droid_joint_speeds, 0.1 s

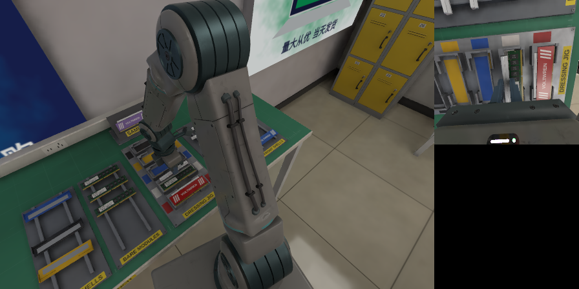R joints -1 23 12 127 -17 31 104, 448 64 45, 2 -7 -100, -97 -23 0, 13. Torso joints 521. Base. Camera -7 116 674, 59 -29 -76, -44 -90 0

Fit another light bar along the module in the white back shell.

[-0.03, 0.07, -0.03, -0.01, -0.03, -0.06, 0.03, 0.94, 0.000, 0.000, 0.000, 0.00]
